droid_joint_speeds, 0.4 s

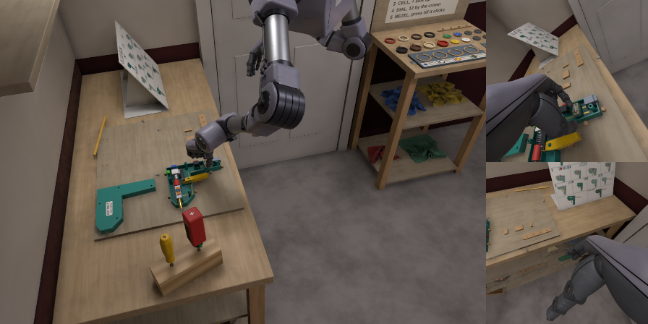R joints -29 1 136 -157 91 -165, 222 -64 1049, -37 43 -82, 92 6 -39, 96, tips 15 -12 123, 26 105 124, 5 106 125, -16 106 122, -40 102 103. L joints -56 51 118 43 -16 -13, 208 385 931, 3 -3 -100, -86 51 -4, 15, tips 15 -25 124, 22 -68 126, 5 -44 74, -11 -40 66, -27 -38 59. Torso joints 730. Base. Camera -431 1170 1846, 39 -62 -68, -87 -50 -4

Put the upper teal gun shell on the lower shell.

[0.00, 0.00, 0.00, 0.00, 0.00, 0.00, 0.00, 0.000, 0.000, 0.000, 0.000, 0.000, 0.000, 0.000, 0.000, 0.000, 0.000, 0.000, 0.000, 0.000, 0.000, 0.000, 0.00, 0.00, 0.00, 0.00, 0.00, 0.00, 0.01, 0.000, 0.088, -0.003, 0.009, -0.088, -0.003, 0.000, -0.139, 0.124, -0.009, -0.127, 0.142, -0.017, -0.095, 0.121, 0.000, 0.000, 0.000, 0.000]
